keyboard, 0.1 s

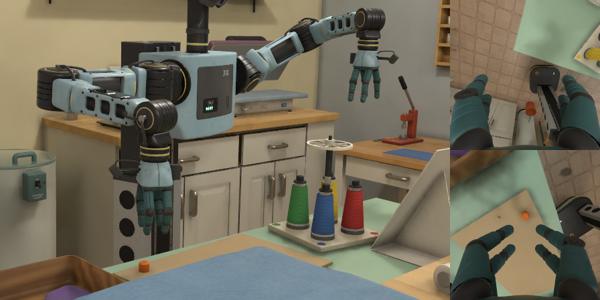R -133 415 1347, -1 100 0, -31 0 95, 34, tips 19 -25 131, 19 25 131, -19 25 131, -19 -25 131. L 417 208 2009, 0 100 0, -49 0 -87, 112, tips 19 66 131, 19 -66 131, -19 -66 131, -19 66 131. Base. Camera 524, 1 19 98, 100 -3 0

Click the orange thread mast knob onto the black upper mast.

R> f8 x1
